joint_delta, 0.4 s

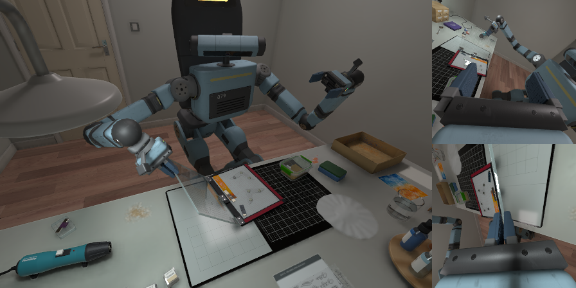R joints 19 73 3 105 104 -82 -151, 529 -522 180, 38 53 -76, -5 -81 -59, 5. L joints 54 17 -14 102 -67 82 -11, 555 125 349, -19 -98 -7, -93 16 34, 94. Torso joints 97. Camera 986 -672 595, -69 46 -56, 55 84 2

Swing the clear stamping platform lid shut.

R767446305570356366619499 L499500500500500500499500
